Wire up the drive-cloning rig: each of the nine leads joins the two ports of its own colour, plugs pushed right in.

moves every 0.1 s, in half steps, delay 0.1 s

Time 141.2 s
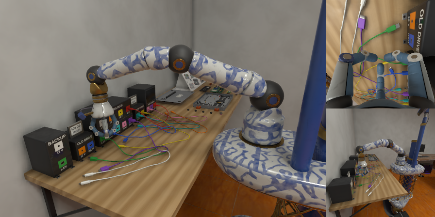C520 R436600450503600491463510592017t500483633i515508632m485508633e512523443

R515500537495466509500
R515502537495466509500
R514502539495468509500
R515502537495468509500
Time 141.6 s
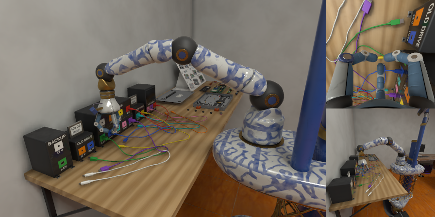C520 R440600458499599487439510579017t500483633i515508632m485508633e516517449

R515502537495466511500
R515502537495466511500
R515502540496468510500
R514504539496468510500
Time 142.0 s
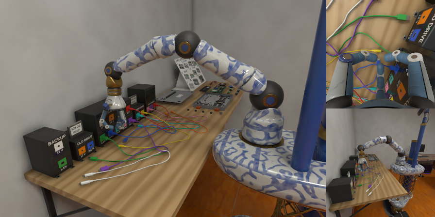C520 R443600466495598483421506560017t500483633i515508632m485508633e519513455

R515504537495466511500e514484511
R515504537497466512500
R515508537497468512500
R514510539497468512500
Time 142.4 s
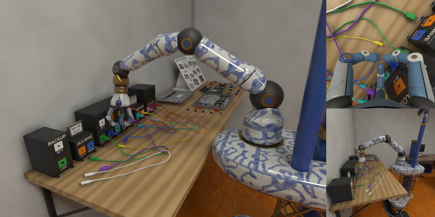C520 R446600473491597479408500538017t500483633i515508632m485508633e522511461

R513514536497468512500
R513520536499468513500
R514528534499468513500
R512532533499468513500
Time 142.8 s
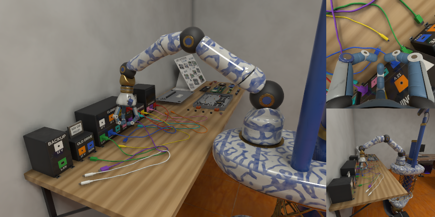C520 R450602481487596475402491515017t500483633i515508632m485508633e525510468

R511534532499468513500
R511536532501470514500
R509530524500476512500
R504520516500484507500
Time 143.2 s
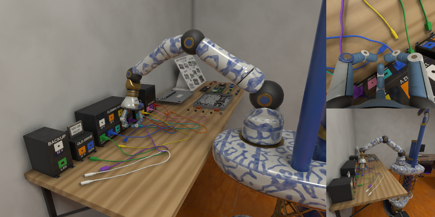C520 R452609487483594471402480491017t500483633i515508632m485508633e527513476

R501512510
R500506504500498500500
hold
hold
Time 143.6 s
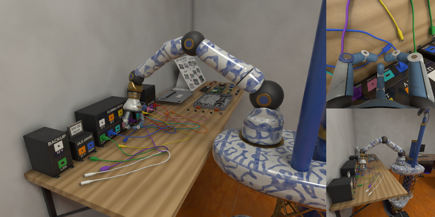C520 R453611489483594470404477483017t500483633i515508632m485508633e528514479

hold
R493514500
R488528497498500499500
R483536494
R483538494498498499500
